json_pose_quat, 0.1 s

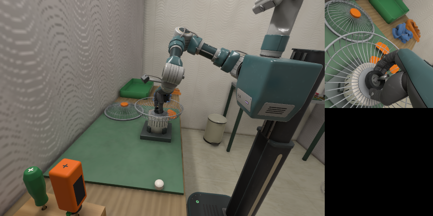R 452 -52 151, 1 0 -100, 28 -96 0, 35, tips 14 22 124, 24 72 126, 6 72 125, -10 43 56, -22 42 50. Base. Camera 420 621 464, 2 -91 -42, -99 -6 8
{"arm": {"position": [0.452, -0.052, 0.151], "rotation": [0.001, -0.990, -0.143, -0.003], "gripper": 0.035, "thumb": [0.014, 0.022, 0.124], "index": [0.024, 0.072, 0.126], "middle": [0.006, 0.072, 0.125], "ring": [-0.010, 0.043, 0.056], "little": [-0.022, 0.042, 0.050]}, "base": [0.000, 0.000, 0.000]}

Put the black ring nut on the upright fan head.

{"arm": {"position": [0.453, -0.051, 0.150], "rotation": [0.000, -0.992, 0.123, -0.002], "gripper": 0.020, "thumb": [0.018, 0.034, 0.122], "index": [0.023, 0.064, 0.124], "middle": [0.006, 0.068, 0.124]}}
